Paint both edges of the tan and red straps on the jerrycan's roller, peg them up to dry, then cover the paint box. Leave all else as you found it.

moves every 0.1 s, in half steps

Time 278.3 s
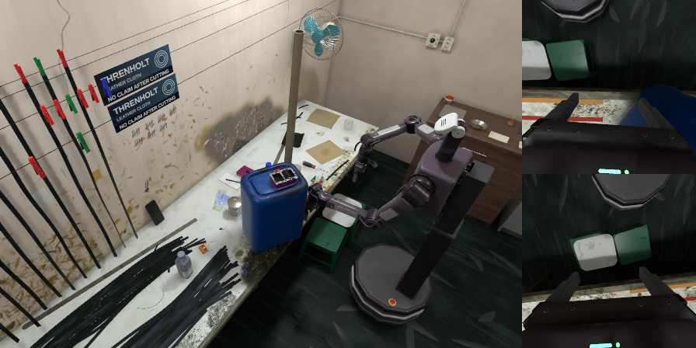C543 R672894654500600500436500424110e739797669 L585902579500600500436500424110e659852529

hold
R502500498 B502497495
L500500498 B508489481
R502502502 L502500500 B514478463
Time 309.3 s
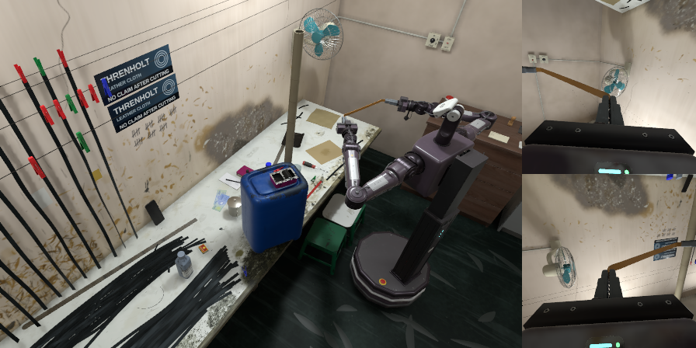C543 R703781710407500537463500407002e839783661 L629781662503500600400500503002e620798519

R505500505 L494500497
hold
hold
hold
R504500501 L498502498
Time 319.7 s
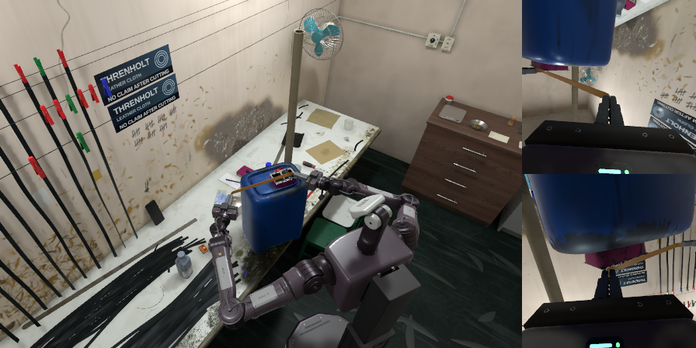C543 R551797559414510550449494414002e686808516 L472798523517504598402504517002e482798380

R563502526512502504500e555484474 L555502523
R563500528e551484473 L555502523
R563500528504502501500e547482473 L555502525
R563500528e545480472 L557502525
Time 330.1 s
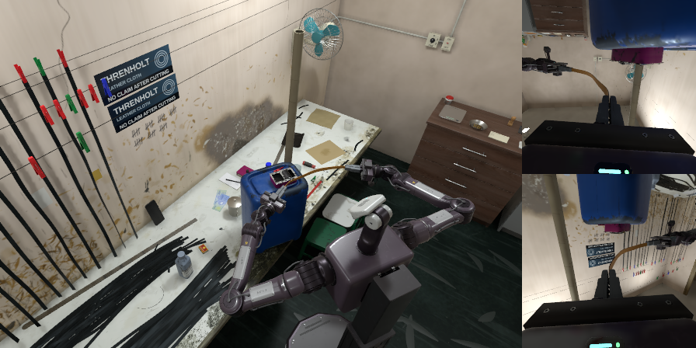C543 R613786559401495510489510401002e722778482 L535786523557495582418490557002e481811394

R509494443537464510500 L509496443533536521500e497472469
R506496448547466511500 L506496450540532528500
R505498454554470514500 L503496454546530533500
R502496462564474516500 L500496462555528541500
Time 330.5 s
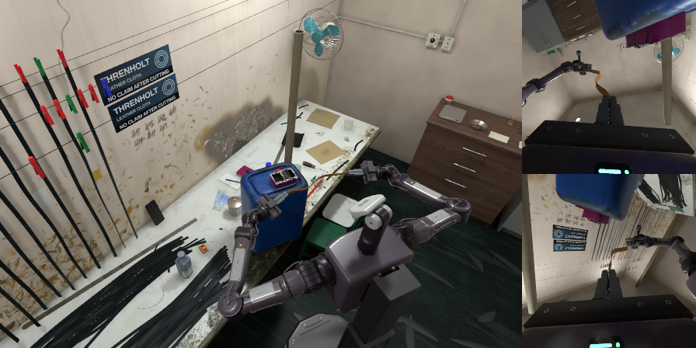C543 R615785548402488482511543410002e721782486 L536785512577489563439457567002e480805390

R499496467576476518500 L499496465562524546500
R496496471586480519500 L496496471569518551500
R494496475592486522500 L494498475576514556500
R493496481595492525500 L493496481580508559500
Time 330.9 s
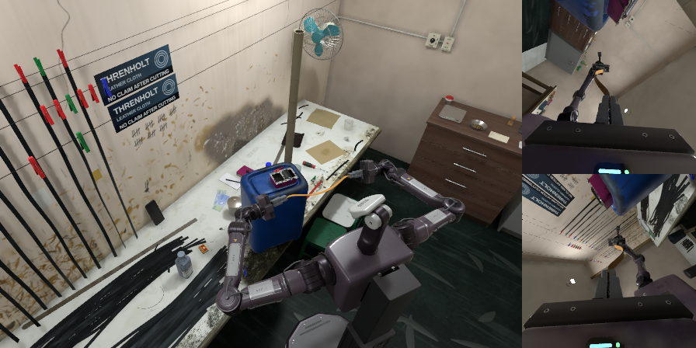C543 R614784542408493461512589456002e718787491 L535784506589493545474411538002e478801393

R492496487599496527500 L490496484584504557500
R490498488601500529500 L487498490586502558500
R485500492602504532500 L487500494588498558500
R484500500601506527500 L484500500586492560500
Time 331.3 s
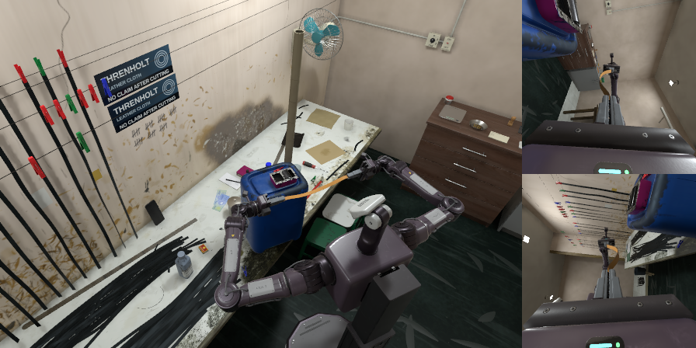C543 R611783540408504460491595530002e717786492 L533783505590504543517405474002e477794393

R481500503598510523500 L483500504580488559500
R481502507590516522500 L481502507573484555500
R478502513582520519500 L478504513567480551500
R475504518570526517500 L475504518558476543500
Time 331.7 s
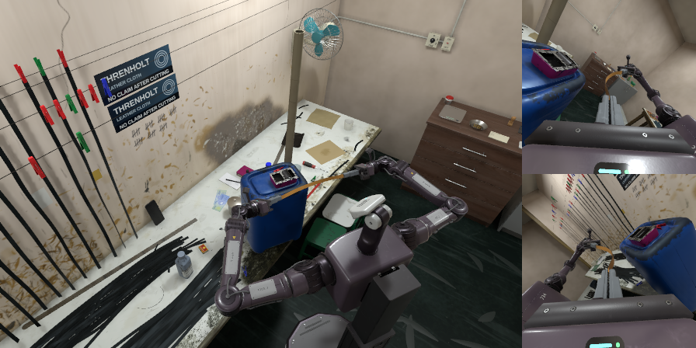C543 R606783543403512477486552584002e719784489 L528783507580512558555448435002e478787386

R472506524560528515500 L472504524549472538500
R469506530551530512500 L471506530542470531500
R466506535541534510500 L468508536535468525500
R464508539533536509500 L465510541528464518500
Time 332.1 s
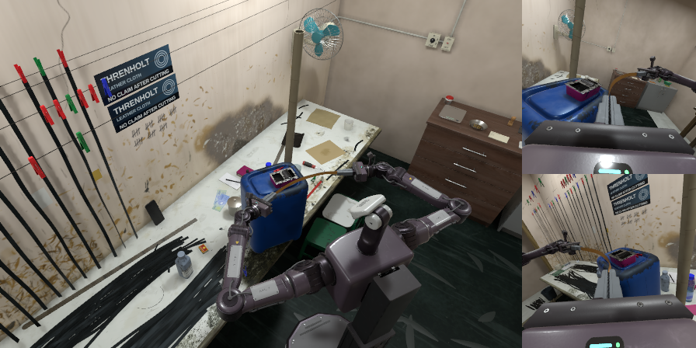C543 R599784549400508504505514599002e721782486 L522784514562507578578486439002e480783381

R461510545525536508500 L463510547522462513500
R458510552517538507500 L460510551515462510500
R459510558512538504500e476524541 L455510556509462505500
R463510559506536503500e473522544 L455508556506464503500
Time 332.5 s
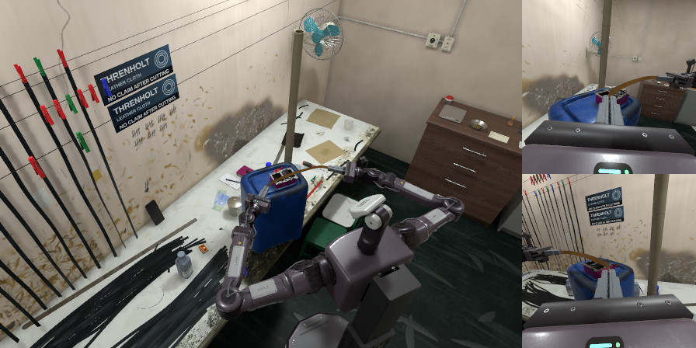C543 R590786561405501532532500595002e717787493 L512786526537501593593499463002e479788385

R467508556502534502500 L458508550502468502500
R475506543500526500500 L466506537500474500500
R485504530500518500500 L474504524500482500500
R493502517500510500500 L488504512500490500500
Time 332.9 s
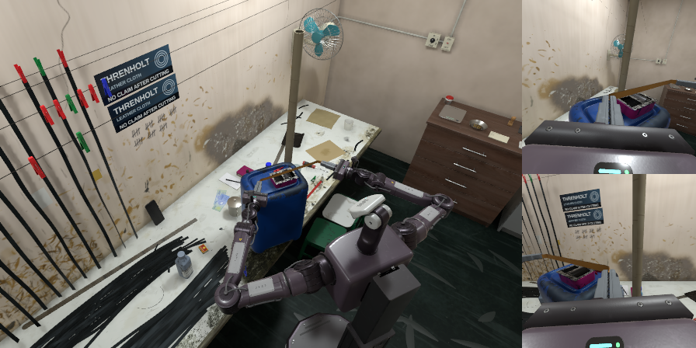C543 R584788571413500550550500587002e711791500 L505788535519500598598500481002e477795392

R501502506
hold
L499500496
hold
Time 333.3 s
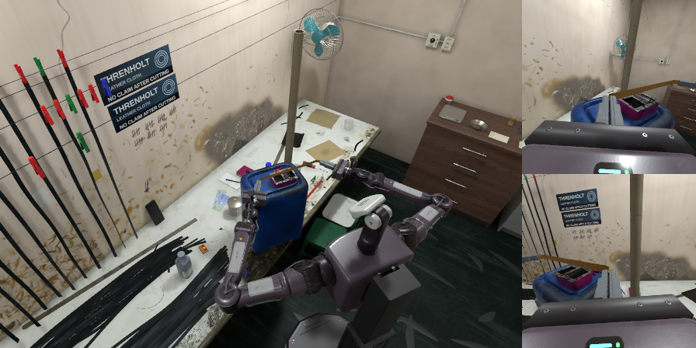C543 R583788572414500551551500586002e710792501 L505788536517500598598500483002e477796393

hold
hold
R504512501498502500500 L496512497498500500500
R503524505496502497500 L496524499496500497500
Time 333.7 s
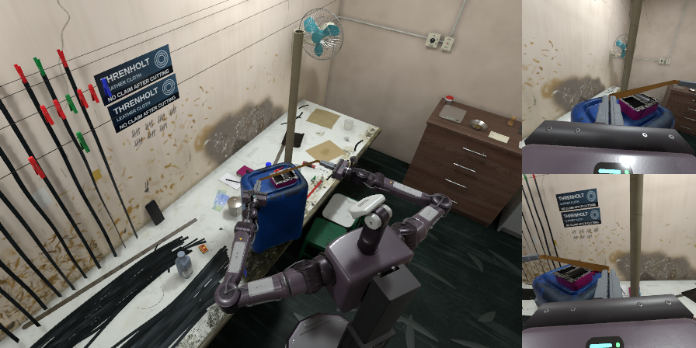C543 R583789572414501551551500586002e710792501 L504789536518501598598500482002e477796393

R503532507494502497500 L494532501494498497500
R503534507492500497500 L494534501494498497500
R504528503 L496528499
R504520501498502500500 L497520495
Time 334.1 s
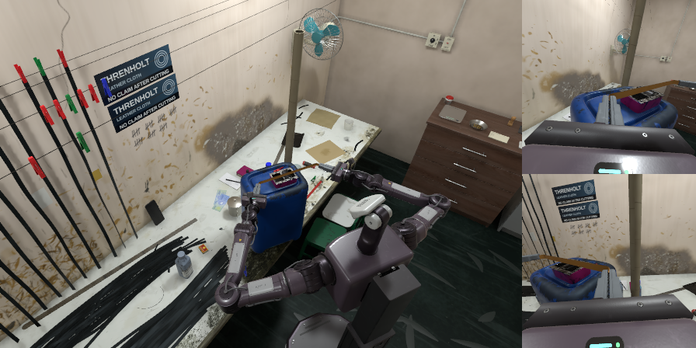C543 R583795573414504551551502586002e710793502 L504795537517504598598497483002e478798394

R500514498 L491512493
R493508495 L485508490
R481504489 L474506486
R472500484500502498500 L463506480500498498500
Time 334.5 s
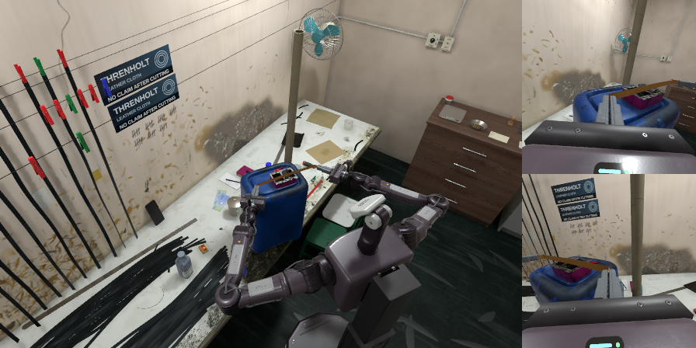C543 R580797572414504551551503586002e708794503 L501797536517504598598497483002e478797392

R461500478 L453508475
R453500477503502496500 L446508472500500498500
R449500474 L442508471501500496500
R447500474501500496500 L440510471
